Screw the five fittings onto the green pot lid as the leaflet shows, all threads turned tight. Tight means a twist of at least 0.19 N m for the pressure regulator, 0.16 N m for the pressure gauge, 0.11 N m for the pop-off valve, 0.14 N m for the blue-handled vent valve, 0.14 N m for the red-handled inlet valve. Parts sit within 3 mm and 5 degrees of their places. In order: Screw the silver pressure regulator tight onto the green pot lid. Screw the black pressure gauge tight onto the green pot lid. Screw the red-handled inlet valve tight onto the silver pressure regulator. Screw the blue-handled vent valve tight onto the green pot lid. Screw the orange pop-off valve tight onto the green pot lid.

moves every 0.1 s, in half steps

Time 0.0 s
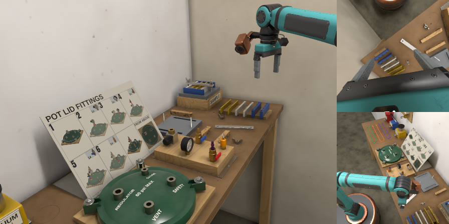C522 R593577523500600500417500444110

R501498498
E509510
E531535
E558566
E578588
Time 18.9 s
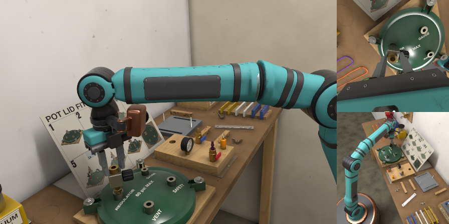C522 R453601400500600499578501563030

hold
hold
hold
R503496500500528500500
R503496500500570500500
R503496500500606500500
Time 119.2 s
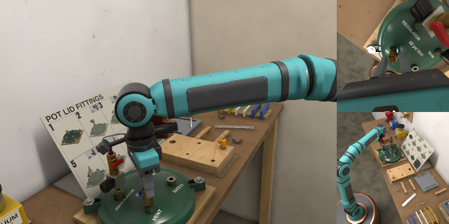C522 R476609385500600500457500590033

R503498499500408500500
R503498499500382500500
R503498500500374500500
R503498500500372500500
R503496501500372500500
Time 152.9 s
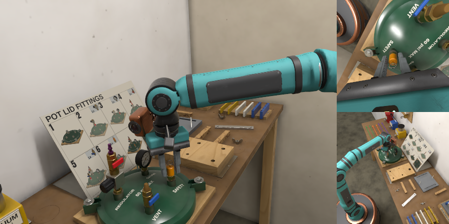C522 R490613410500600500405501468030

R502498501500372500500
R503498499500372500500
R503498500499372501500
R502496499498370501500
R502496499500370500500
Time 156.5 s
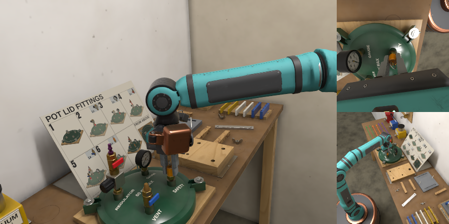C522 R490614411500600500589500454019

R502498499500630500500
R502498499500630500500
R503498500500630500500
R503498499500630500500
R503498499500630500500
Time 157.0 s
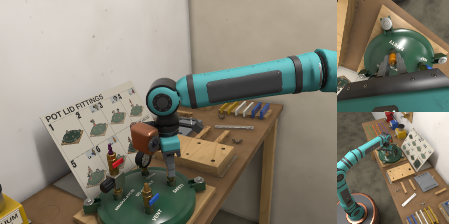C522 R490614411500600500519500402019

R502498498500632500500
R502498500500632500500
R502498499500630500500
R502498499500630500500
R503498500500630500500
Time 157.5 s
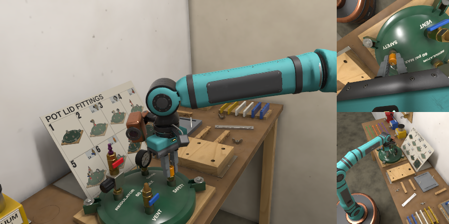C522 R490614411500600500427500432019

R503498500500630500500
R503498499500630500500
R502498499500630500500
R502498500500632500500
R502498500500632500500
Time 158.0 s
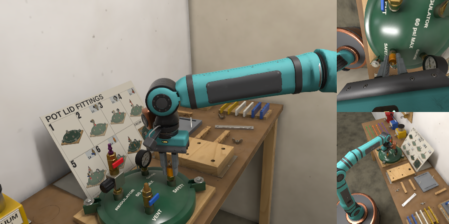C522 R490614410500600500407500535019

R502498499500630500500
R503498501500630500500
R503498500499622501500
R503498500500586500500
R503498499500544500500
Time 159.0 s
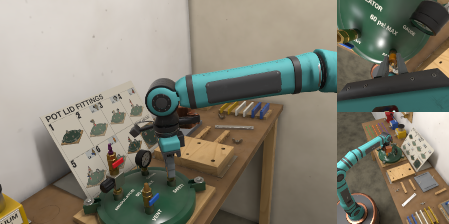C522 R490614411500600500478500598021

R504496499500446500500
R502496500500408500500
R502498501500380500500
R503498499500372500500
R503496500500370500500
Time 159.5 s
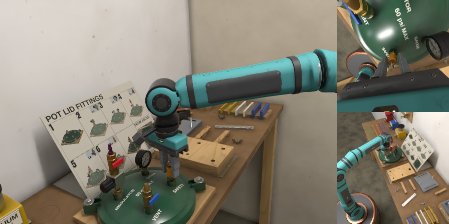C522 R490614411500600500422501562030

R502496499500370500500
R502496499500372500500
R504498499501372502500
R504498500500372502500
R504496501500370502500
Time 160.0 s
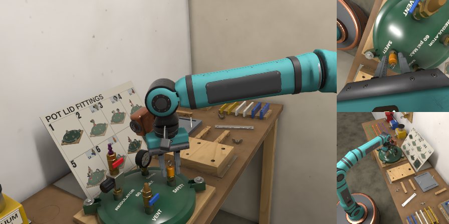C522 R490614410501600500402501478030

R502496501500370500500
R503498499498370499500
R503498500499370499500
R503498500498372501500
R502496499498372501500
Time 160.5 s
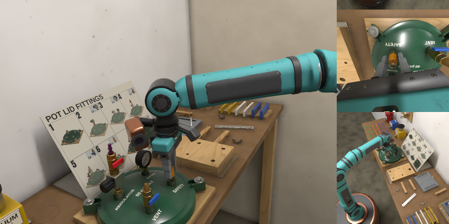C522 R490614411501600501476501403030

R502496499500372500500
R502498500500370500500
R502498500500370500500
R503498499498370499500
R503496499500370500500
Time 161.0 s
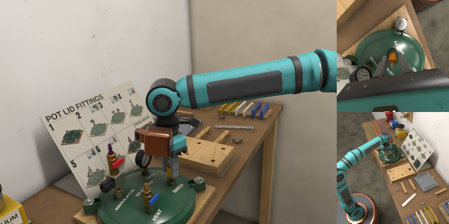C522 R490614411500600500569501427030

R503498500500372500500
R504496499500372500500
R504498498500372500500
R502498500500370500500
R502498500500370500500
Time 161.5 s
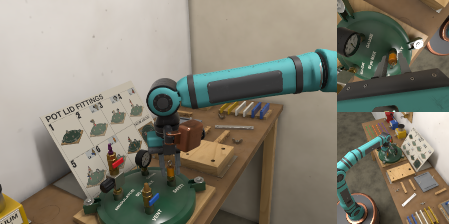C522 R490614411499600500598501518030

R502496498500370498500
R503496499501370498500
R503496499502378501500
R503498500501416501500
R504498500501458502500
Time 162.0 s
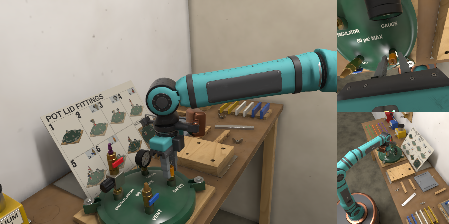C522 R490614411500600499544501590030

R504498498
R502496499500498500470
R502496499
hold
hold
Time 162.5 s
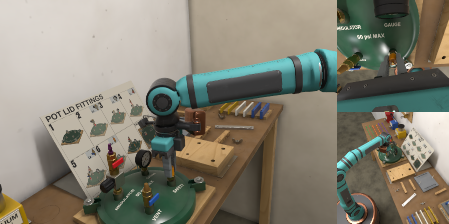C522 R490614411500600500539501592019

R502498499500508500500
R502498499500546500500
R502498499500588500500
R502498499500618500500
R503498500500628500500
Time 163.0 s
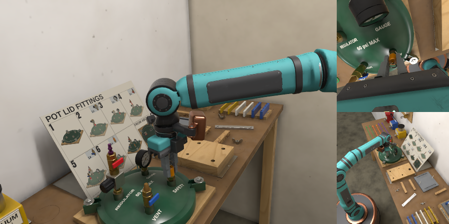C522 R490614411500600500574500567019

R503498500500630500500
R503498499500630500500
R503498499500630500500
R502498500500630500500
R502498500500630500500
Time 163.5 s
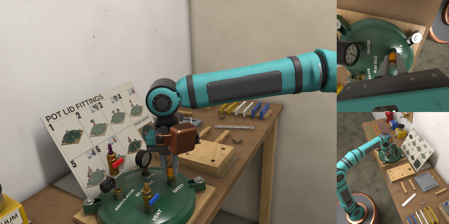C522 R490614411500600500596500473019

R502498499500630500500
R503498501500630500500
R503498500500632500500
R503498500500632500500
R503498499500630500500
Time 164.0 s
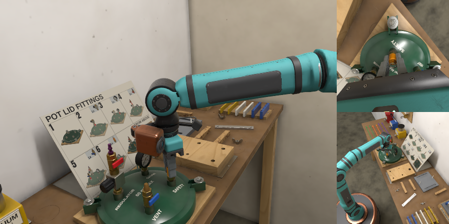C522 R490614411500600500538500407019

R502498499500630500500
R504498498500630500500
R504498499500630500500
R504498499500630500500
R503498498500630500500
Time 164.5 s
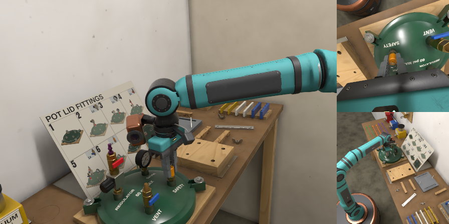C522 R490614411500600500434500425019

R503498500500632500500
R503498500500632500500
R503498499500630500500
R502498498500630500500
R502498498500630500500
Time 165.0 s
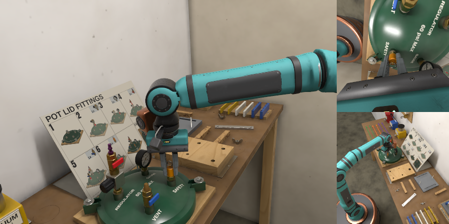C522 R490614411500600500400500506019

R502498500500630500500
R502498499500630500500
R502498499500630500500
R501498499500624500500
R503498499500586500500
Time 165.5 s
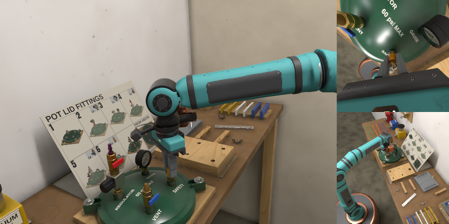C522 R490614411500600500460500592019

R503498499500544500500
hold
hold
hold
R502498498500494500511
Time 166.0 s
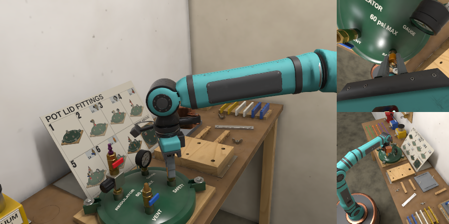C522 R490614411500600500478500598019

R502498498500482500500
R502498498500444500500
R502498500500404500500
R504496501500378500500
R503496499500368500500
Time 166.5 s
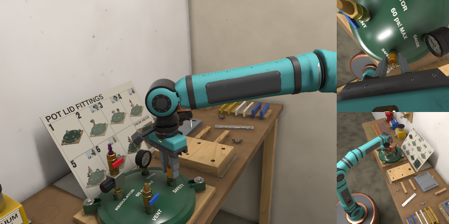C522 R490614411501600500428501569030

R503496500500366500500
R502498499501366502500
R503498501501366502500
R504498499500366502500
R504496500500368500500
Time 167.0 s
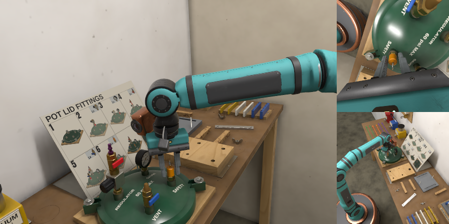C522 R490614411500600500404501472030

R502496498500368500500
R503496499498368499500
R503498499499366502500
R503498500499366501500
R503498501498366501500
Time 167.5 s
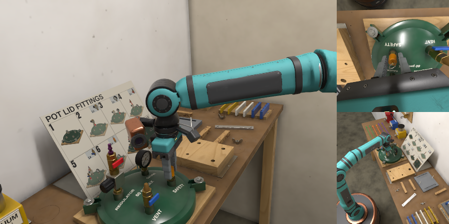C522 R490614410500600500474500403030

R503496501500366500500
R502498500500366500500
R502496498500366500500
R502498499500374500500
R503498499500414500500
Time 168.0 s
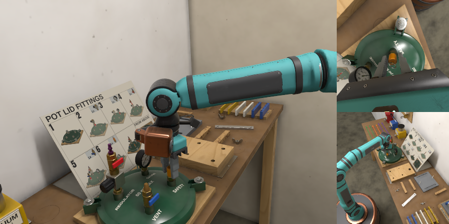C522 R490614410499600500568501426030

R503498500500456500500
R503496500
R503496500499498498470
hold
hold
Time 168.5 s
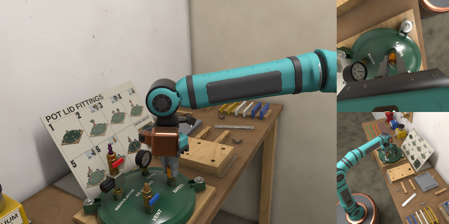C522 R490614411500600500575500434019

hold
R503498500500508500500
R503498500500546500500
R503498500500588500500
R503498500500618500500
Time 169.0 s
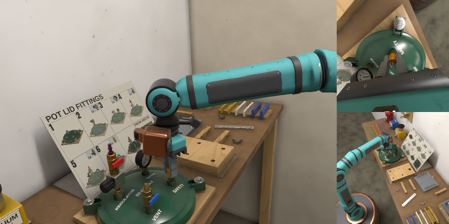C522 R490614411500600500549500413019

R503498500500628500500
R503498499500630500500
R502498498500632500500
R504498500500632500500
R504498499500632500500
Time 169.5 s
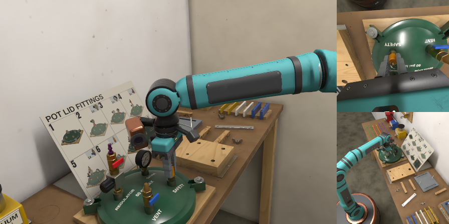C522 R490614411500600500462500408019

R504498498500630500500
R502498499500630500500
R503498500500630500500
R503498499500630500500
R503498499500632500500
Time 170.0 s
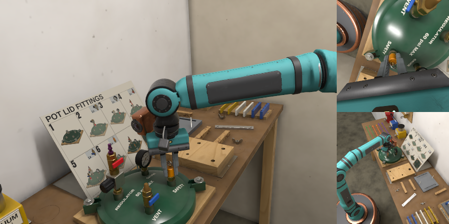C522 R490614411500600500401500483019

R502498498500632500500
R502498500500632500500
R502498500500628500500
R502498499500614500500
R502498499500596500500
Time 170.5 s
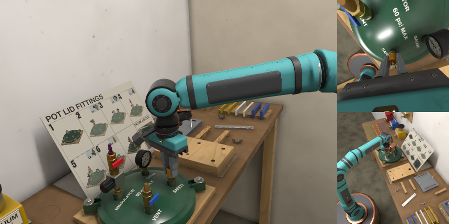C522 R490614411500600500437500578019

R503498500500574500500
R503498500500554500500
R503498499500532500500
hold
hold
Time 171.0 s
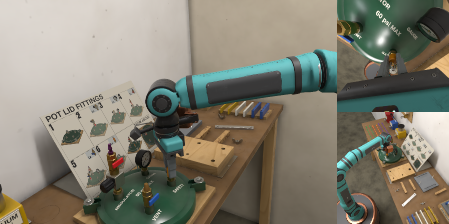C522 R490614411500600500464500593019

hold
R503498499500502500515
hold
hold
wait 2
R503486499
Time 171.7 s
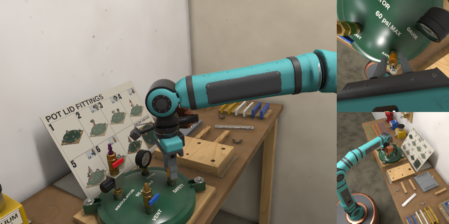C522 R490614410500600500464500593034

R503472499
R503448499
R504428500500500500540
R512408498500500500540
R521402496500500500540
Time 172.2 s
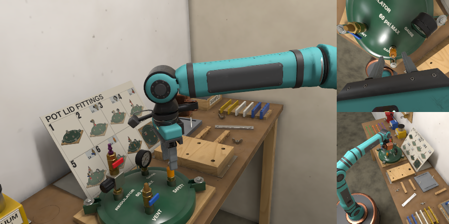C522 R490603410500600500464500593059

R541408491500500500540
R560420485500500500532
R568434482
R564444485
R547462489
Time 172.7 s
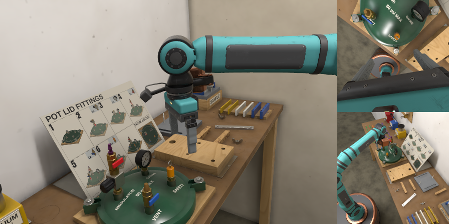C522 R500587408500600500464500593109

R531474493
R517486494
hold
hold
hold
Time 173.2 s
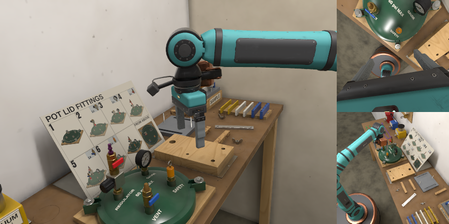C522 R505583407500600500464500593109

hold
hold
hold
hold
hold
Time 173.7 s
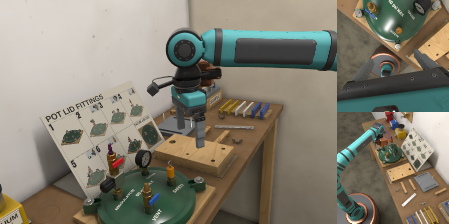C522 R505583407501600500464500593109

hold
hold
hold
hold
hold
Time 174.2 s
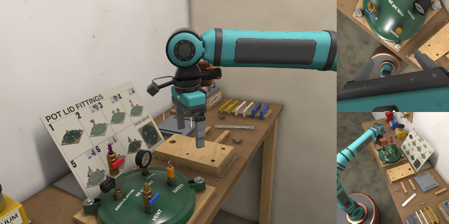C522 R505583407501600500464500593109

done
